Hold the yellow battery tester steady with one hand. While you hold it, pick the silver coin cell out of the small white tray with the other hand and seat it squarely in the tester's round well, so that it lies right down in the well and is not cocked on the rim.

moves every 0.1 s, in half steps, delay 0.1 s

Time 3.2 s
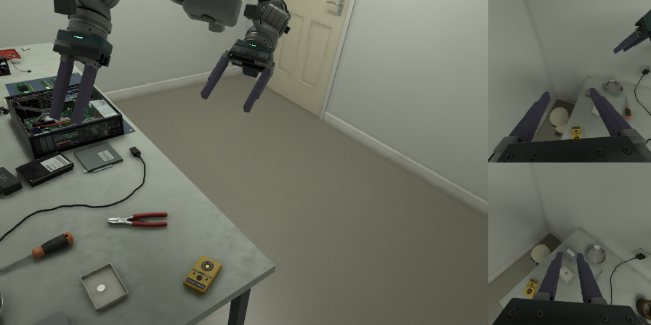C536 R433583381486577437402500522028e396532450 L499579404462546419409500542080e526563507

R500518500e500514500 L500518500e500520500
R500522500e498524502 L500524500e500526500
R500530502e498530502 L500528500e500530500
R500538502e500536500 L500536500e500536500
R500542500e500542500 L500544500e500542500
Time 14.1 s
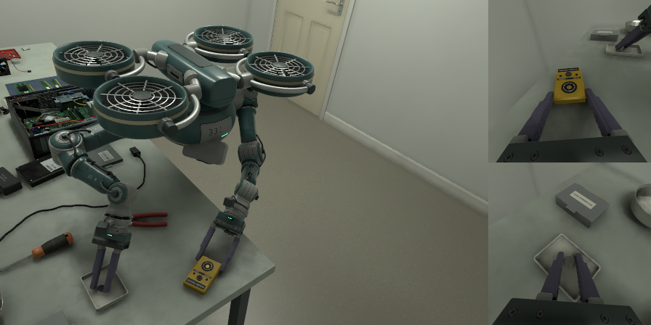C536 R432702381486576437402500522023e396647451 L498702404462545419409499542063e526679507

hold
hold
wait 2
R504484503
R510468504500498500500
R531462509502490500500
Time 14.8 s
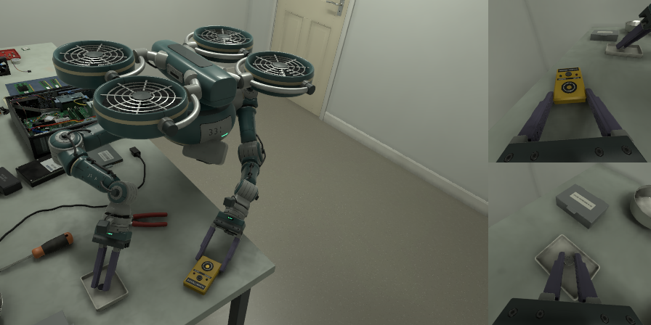C536 R433700381486576437402500522019e396647451 L498702404462545419409499542063e526679507

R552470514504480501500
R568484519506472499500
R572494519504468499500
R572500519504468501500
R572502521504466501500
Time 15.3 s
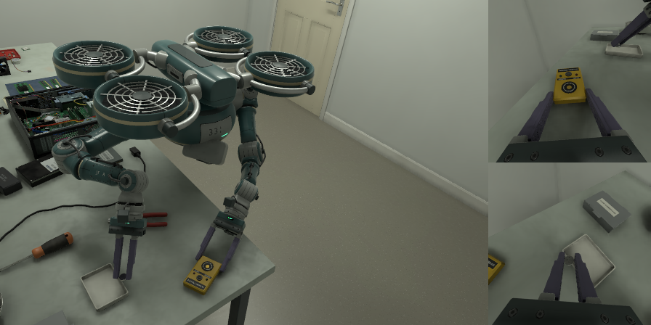C536 R447695385499579438400500501019e399652449 L498702404462545419409499542063e526679507

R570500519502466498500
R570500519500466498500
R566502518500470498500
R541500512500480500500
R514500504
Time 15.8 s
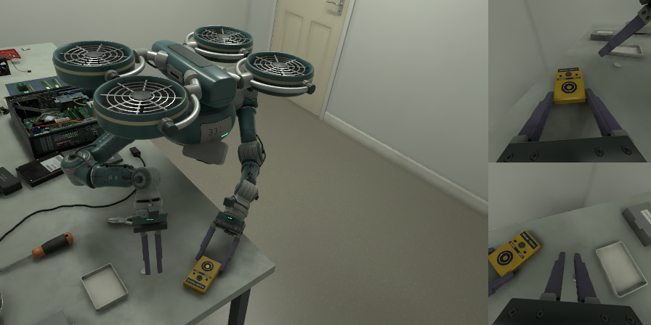C536 R465695390517579442404500473017e404660446 L498702404462545419409499542063e526679507

hold
hold
R494502501492500499511
R489504506485500496500
R480506511475500492500
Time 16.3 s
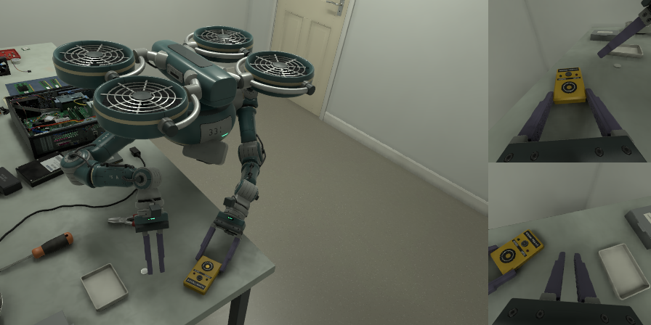C536 R465695390518577439404499471018e404659446 L498702404462545419409499542063e526679507

R476506512467498489500
R477508517465496488500
R480510521467494489500
R481510519471496489500
R484506514475498490500
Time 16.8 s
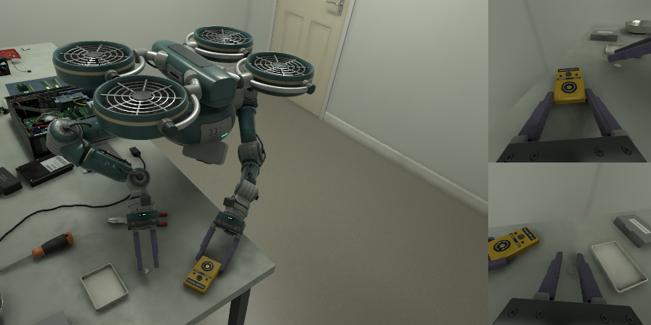C536 R459697395526555421405499468028e395640452 L498702404462545419409499542063e526679507

R489504508481498493500
R493500505488500496500
R496500501494500497500
hold
hold
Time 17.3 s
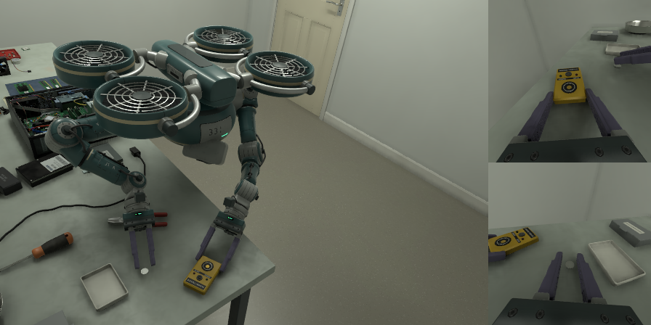C536 R457698397529544415405500468028e395639452 L498702404462545419409499542063e526679507

hold
R498508500
R498516500
R498520500
R500518500
R500514500
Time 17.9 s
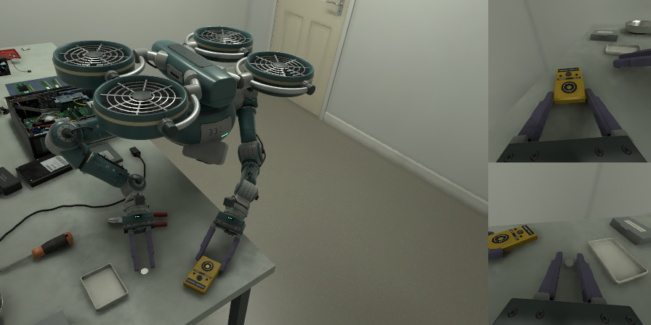C536 R456701396529544415405500468028e395641452 L498702404462545419409499542063e526679507

R500508500
R500504500
hold
hold
R500500498500500500495
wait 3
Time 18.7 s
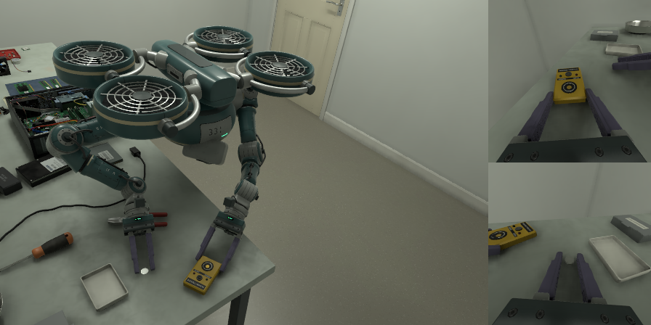C536 R456703396529544415405500468028e395643452 L498702404462545419409499542063e526679507

hold
hold
R500500500500500500494
hold
hold
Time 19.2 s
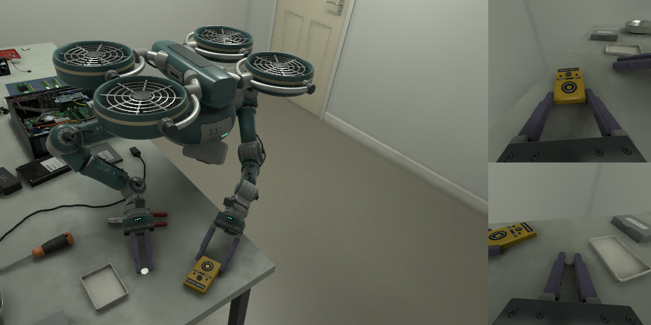C536 R456703396529544415405500468019e395643452 L498702404462545419409499542063e526679507

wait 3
R500490500503502496500
R500480500506508487500
R500476498515520466500
R502480498525532443500
R503482496531538430500
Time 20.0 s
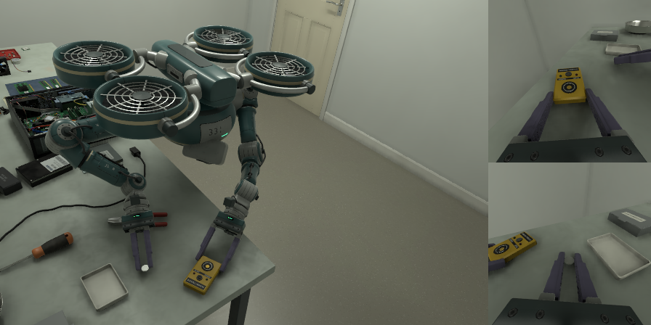C536 R456699396528545416404518478019e395640452 L498702404462545419409499542063e526679507

R503484494534542426500
R506486491534546426500
R510486489534548426500
R512490488534548426500
R512494488534548428500
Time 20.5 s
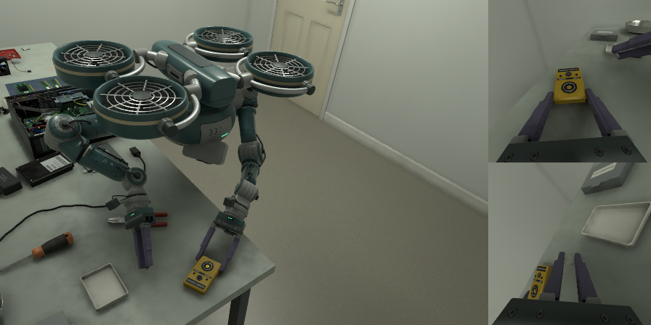C536 R458695394528552419438574526019e394637454 L498702404462545419409499542063e526679507

R512496488531550430500
R512498488531550430500
R512502486531552430500
R510502485533554430500
R510506487533556430500
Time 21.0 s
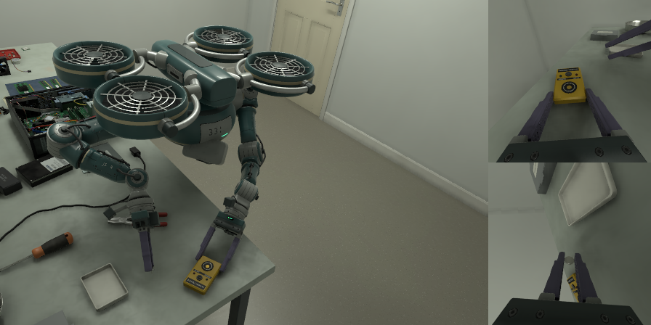C536 R461695391527558423511578562019e394642452 L498702404462545419409499542063e526679507

R510508487531556432500
R510512489531556434500
R507514491531558434500
R505514495528556440500
R503514496525550445500
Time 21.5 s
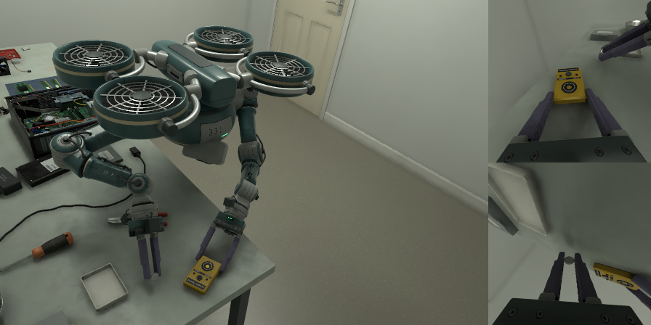C536 R464697388525564427578532554019e397649450 L498702404462545419409499542063e526679507

R500516498521540457500
R500516500515530468500
R500518500509516483500
R500518500
hold
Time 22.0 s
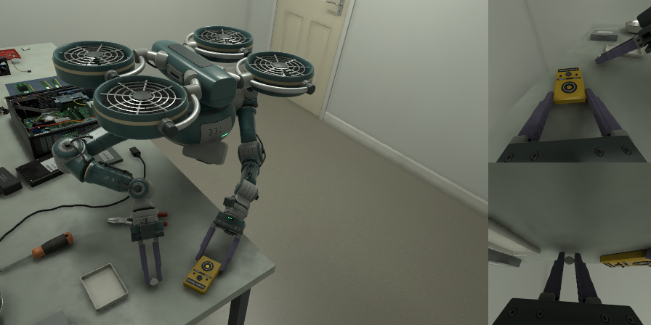C536 R464702387524567430595500532019e398652449 L498702404462545419409499542063e526679507

hold
R500500500
hold
hold
R500502500
R500502500500500500511
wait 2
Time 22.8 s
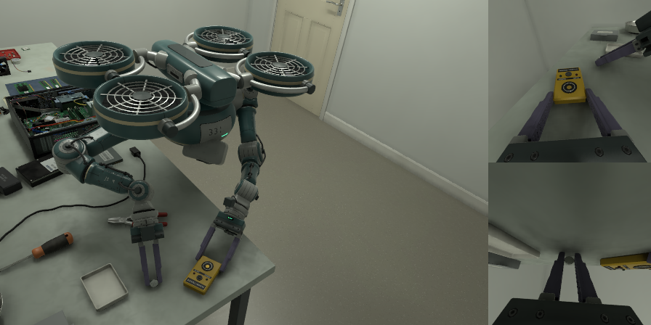C536 R464703388524567430594500533019e398653449 L498702404462545419409499542063e526679507

hold
hold
hold
hold
hold
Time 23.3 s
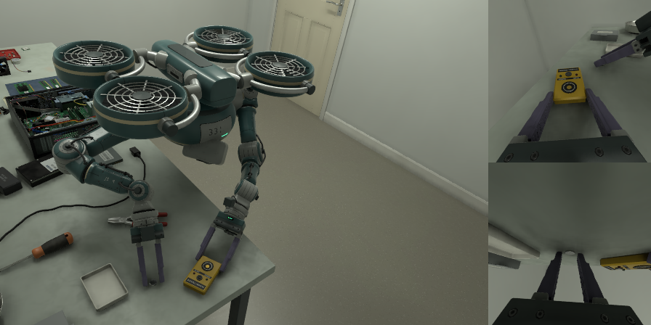C536 R464703388524567430594500533030e398653449 L498702404462545419409499542063e526679507

R500490500499496504500
R500482500496488514500
R500482500490466535497
R500488500485444554500
R500490500482434564500
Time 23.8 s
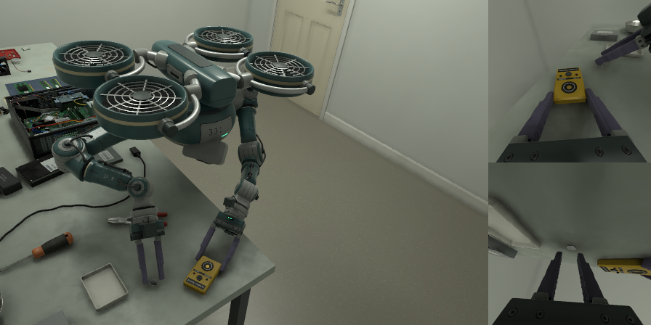C536 R464700388525568431586518548030e398652449 L498702404462545419409499542063e526679507

R500490500480432566500
R500490500479430568500
R500490500479428568500
R500492500478428565500
R500492500478428563500
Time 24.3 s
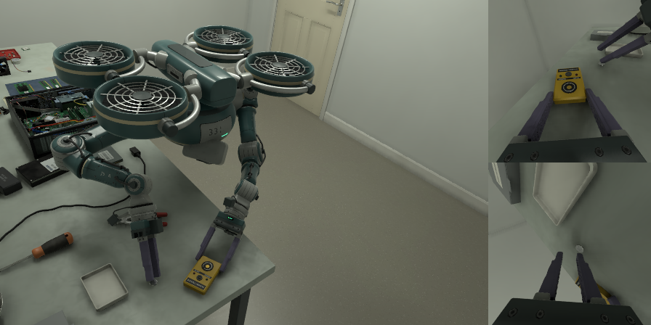C536 R464697388526571434519563575027e398650449 L498702404462545419409499542063e526679507

R500490500478428563500
R500490500478428563500
R500490500478426563500
R502494502478426561500
R502500502478426561500
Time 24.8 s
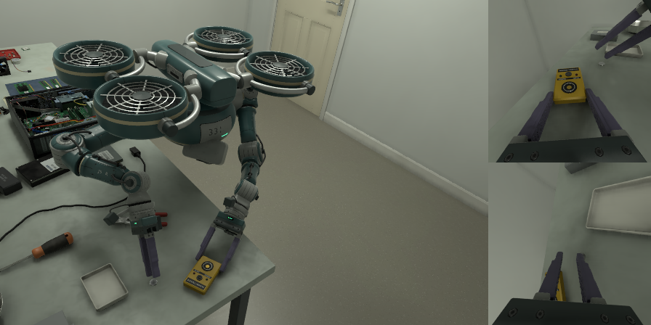C536 R464695388527573438438563547027e397648449 L498702404462545419409499542063e526679507

R500508502476426561500
R500510500477424559500
R500508500477424557500
R500508500480432551500
R500508500483444542500
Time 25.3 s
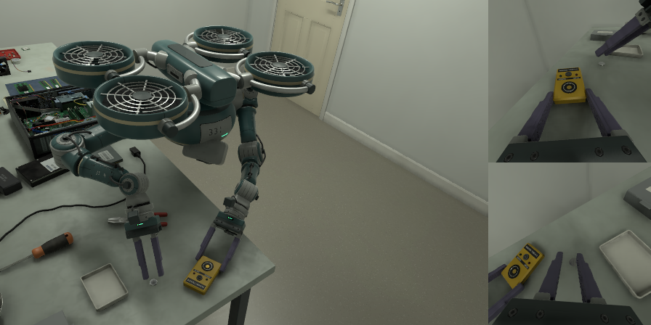C536 R464697388529576441404522481027e398648449 L498702404462545419409499542063e526679507

R500506500487460530500
R500502500491474519500
R500500500496486510500
hold
R500500500
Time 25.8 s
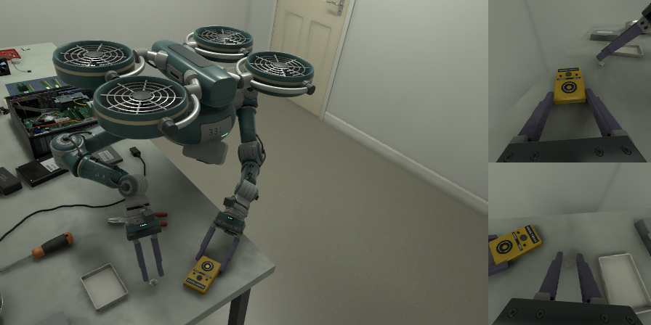C536 R464698388529577443411500455027e398649449 L498702404462545419409499542063e526679507

hold
hold
R500510500
R500520500
R500524500
R500524500
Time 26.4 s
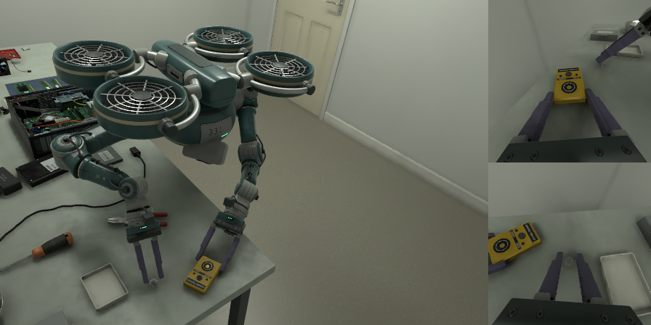C536 R464700388529577443411501455027e398649449 L498702404462545419409499542063e526679507

R500520500
R500512500
hold
hold
R500502500500500500497
R500500500
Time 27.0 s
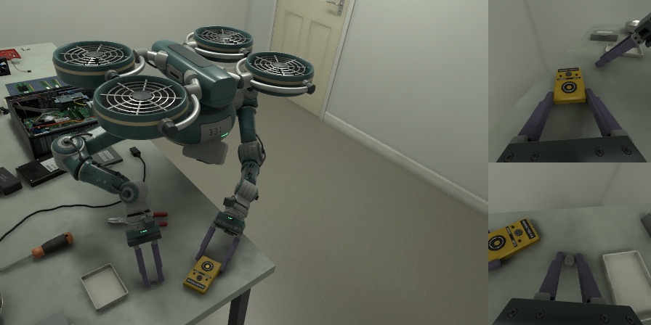C536 R464703388529576443411501455027e398650449 L498702404462545419409499542063e526679507

R500498500
hold
hold
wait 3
R500500500500500500494
hold
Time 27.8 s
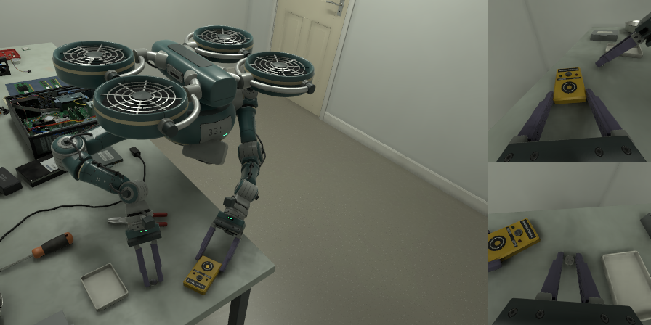C536 R464703388529577443411501455024e398650449 L498702404462545419409499542063e526679507

R500500500500500500497
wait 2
R502482500
R510466504500498500500
R535460512500492500500
R563466522500486500500
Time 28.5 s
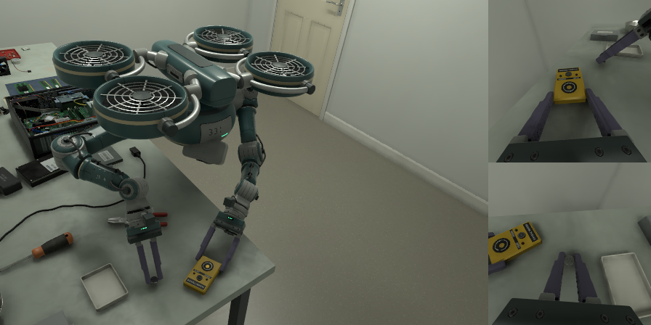C536 R465699388530576443411501455019e398649449 L498702404462545419409499542063e526679507

R584478529500484500500
R592492533500484500500
R590500530500484500500e565536470
R583502527500486500500e561528475
R569502523500490500500
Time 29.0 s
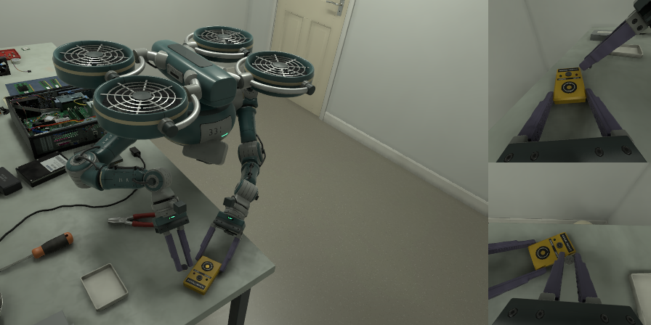C536 R485695395537577447418500443019e410659442 L498702404462545419409499542063e525679507

R555506521500494500500
R536510514
R521512507
R510508504
hold
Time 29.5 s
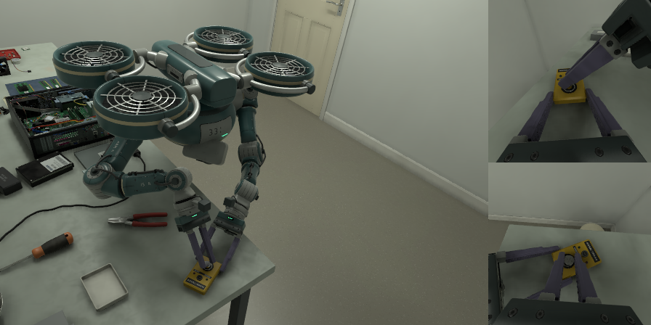C536 R498696400539577449421500439019e421664439 L498702404462545419409499542063e526679507

hold
R498504500
R498506500
R498506500
R498504500
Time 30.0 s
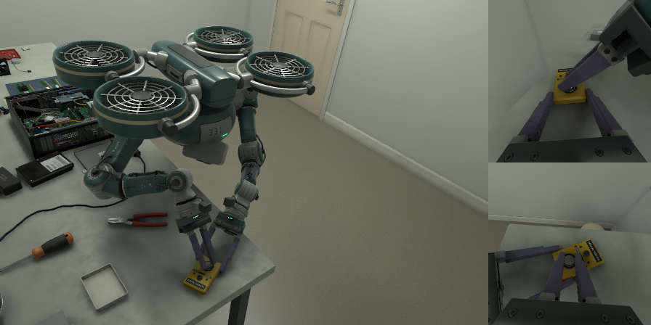C536 R498698400539577449421500439019e421665439 L498702404462545419409499542063e526679507

R500504500
R500504500
hold
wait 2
R500504502
hold
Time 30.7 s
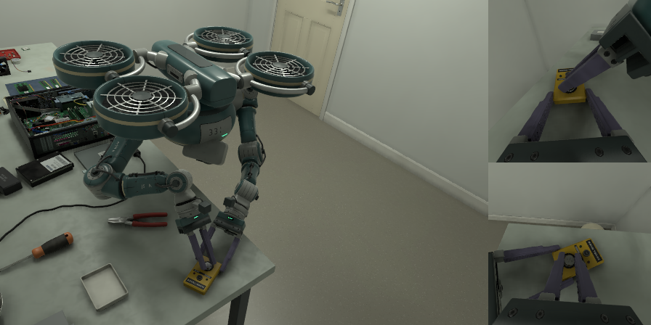C536 R498698400539577449421500439019e421665439 L498702404462545419409499542063e526679507

hold
hold
R502502502500500500506
hold
hold
R500502500
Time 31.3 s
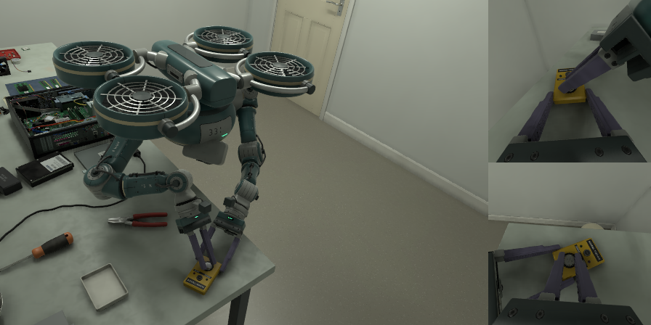C536 R498698400539576449421500439019e421665440 L498702404462545419409499542063e526679507

hold
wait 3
L500500500500500500516
hold
hold
hold
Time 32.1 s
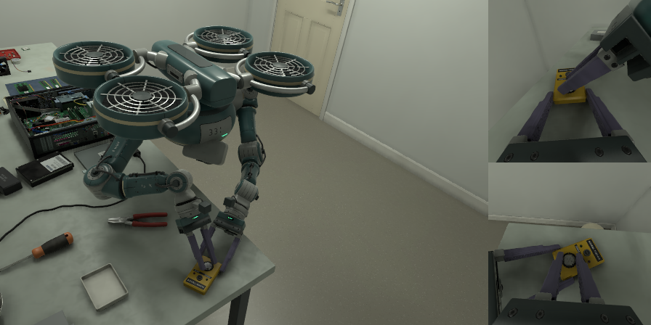C536 R498698400539576449421500439025e421665440 L498702404462545419409499542069e526679507

hold
hold
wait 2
R500494500 L503492507
R500480500 L509478520
R500458500500500500513 L517456533
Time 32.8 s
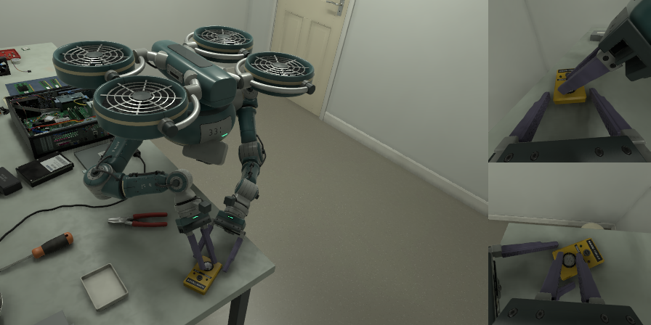C536 R498697400539577449421500439025e421665439 L498701405462545419409499542079e526679508

R502440500 L521430544
R502434500500500500529 L521420546
R500440500 L520426540
R500456500500500500532 L513444530
R500468498 L509460520
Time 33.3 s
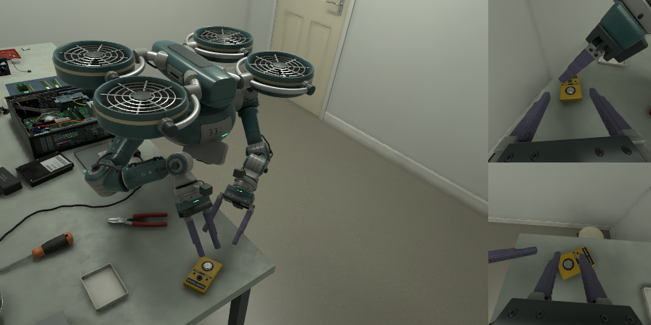C536 R498683400539576449421500439041e423660437 L503684415462545419409500542079e533683512

R500482500 L506478511
L503492505
R500498500 L500498502
hold
hold
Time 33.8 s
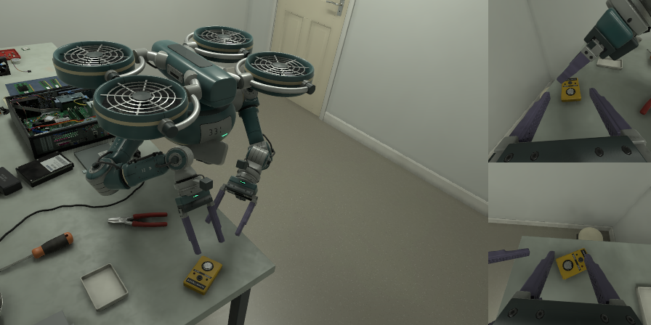C536 R498680400539577449421500439060e425658436 L504680417462545419409499542079e535682512

hold
hold
hold
hold
hold
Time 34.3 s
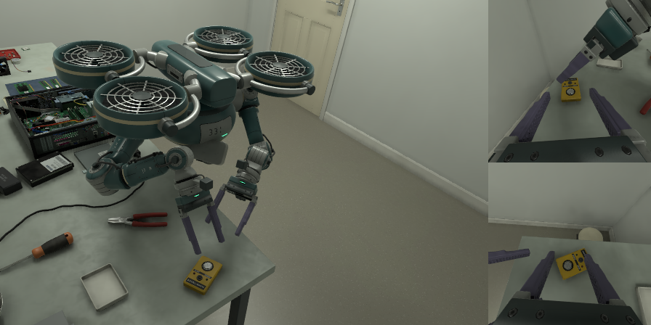C536 R498680400539577449421500439060e425658436 L504680417462545419409499542079e535682512

done
